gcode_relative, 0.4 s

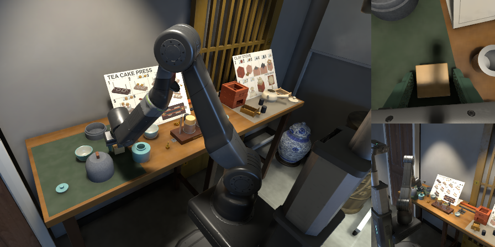R 532 245 829, 45 -5 -89, -12 -99 0, 59. Base. Camera -210 476 1472, 64 -52 -56, -59 -81 7

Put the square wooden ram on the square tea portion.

G91 G1 X-0.1 Y-0.1 Z0.3 A-0.1 B0.1 C0.0 S6.0
